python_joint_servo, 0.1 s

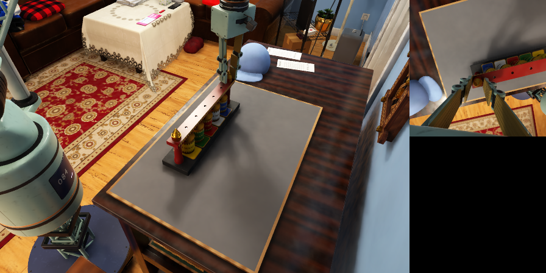R joints -24 33 104 0 43 -105, 713 300 165, 0 0 -100, -78 -62 0, 36. Torso joints 186. Camera 622 -562 707, 0 70 -71, 100 0 0
arm.servo_j([-0.414, 0.575, 1.810, 0.002, 0.759, -1.833])
arm.gripper.move(0.036)
torso.move(0.186)

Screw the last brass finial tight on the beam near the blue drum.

arm.servo_j([-0.414, 0.575, 1.810, 0.002, 0.759, -1.877])
arm.gripper.move(0.018)
